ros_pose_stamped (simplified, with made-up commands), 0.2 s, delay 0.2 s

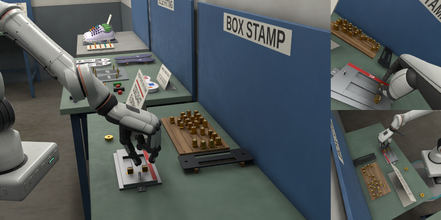R 590 -97 57, 6 2 -100, 96 28 7, 8, tips 22 45 177, 23 86 178, 9 63 94, -14 59 84, -30 57 76. Base. Camera 810 -1025 563, -15 92 -35, 99 15 -4
pose: {position: {x: 0.5900, y: -0.0971, z: 0.0573}, orientation: {x: 0.600, y: 0.800, z: 0.027, w: 0.018}}
gripper: {position: 0.0075}
thumb: {thumb_x: 0.0221, thumb_y: 0.0454, thumb_z: 0.1768}
index: {index_x: 0.0226, index_y: 0.0859, index_z: 0.1781}
middle: {middle_x: 0.0094, middle_y: 0.0626, middle_z: 0.0943}
ring: {ring_x: -0.0139, ring_y: 0.0589, ring_z: 0.0841}
little: {little_x: -0.0304, little_y: 0.0575, little_z: 0.0764}
base: {forward: 0.0000, left: 0.0000, turn_left: 0.000}

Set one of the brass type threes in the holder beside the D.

pose: {position: {x: 0.6031, y: -0.0519, z: 0.0774}, orientation: {x: 0.671, y: 0.740, z: 0.036, w: 0.019}}
gripper: {position: 0.0055}
thumb: {thumb_x: 0.0212, thumb_y: 0.0467, thumb_z: 0.1767}
index: {index_x: 0.0227, index_y: 0.0868, index_z: 0.1780}
middle: {middle_x: 0.0095, middle_y: 0.0599, middle_z: 0.1020}
ring: {ring_x: -0.0138, ring_y: 0.0580, ring_z: 0.0894}
little: {little_x: -0.0307, little_y: 0.0568, little_z: 0.0824}
base: {forward: 0.0000, left: -0.0001, turn_left: 0.000}
